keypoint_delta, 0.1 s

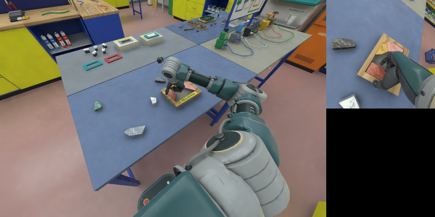R 50 497 496, -29 96 -2, 77 25 59, 37, tips 15 11 125, 15 84 126, 6 43 74, -10 40 66, -21 39 60. Base. Camera 544, 0 81 59, 100 0 0

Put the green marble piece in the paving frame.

R480480510499500486514503508t500491500i501509500m500500500r500500500l500500500 B500500500
